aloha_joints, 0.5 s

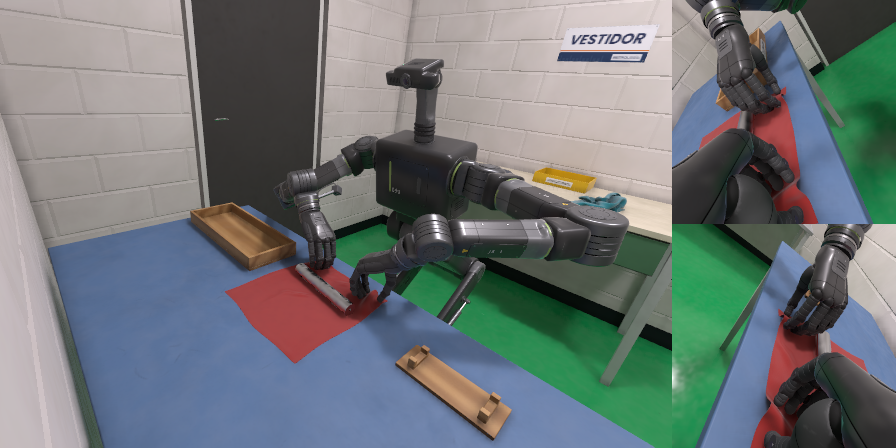R joints 69 24 -54 105 73 -77 -12, 473 16 816, 1 5 -100, 20 98 5, 25, tips 15 24 124, 21 64 125, 4 64 125, -12 65 122, -28 68 109. L joints 102 63 -96 108 114 -53 -42, 468 194 816, 1 -5 -100, -21 98 -5, 24, tips 15 -25 124, 21 -64 125, 4 -64 125, -13 -63 122, -28 -71 110. Torso joints 163. Base. Camera 980 582 1266, -63 -66 -41, -74 67 7
[1.788, 1.104, -1.676, 1.892, 1.998, -0.925, -0.740, 0.25, 0.015, -0.025, 0.124, 0.021, -0.064, 0.125, 0.004, -0.064, 0.125, -0.013, -0.063, 0.122, -0.028, -0.071, 0.110, 1.210, 0.419, -0.936, 1.829, 1.275, -1.348, -0.207, 0.26, 0.015, 0.024, 0.124, 0.021, 0.064, 0.125, 0.004, 0.064, 0.125, -0.012, 0.065, 0.122, -0.028, 0.068, 0.109, 0.163, 0.000, 0.000, 0.000]

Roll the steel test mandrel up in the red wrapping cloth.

[1.771, 1.096, -1.669, 1.890, 2.008, -0.901, -0.746, 0.07, 0.015, -0.034, 0.124, 0.021, -0.054, 0.125, 0.004, -0.054, 0.125, -0.013, -0.052, 0.122, -0.028, -0.059, 0.110, 1.197, 0.409, -0.934, 1.819, 1.268, -1.322, -0.216, 0.11, 0.015, 0.031, 0.124, 0.021, 0.055, 0.125, 0.004, 0.057, 0.125, -0.012, 0.054, 0.122, -0.027, 0.056, 0.109, 0.162, 0.000, 0.000, 0.000]
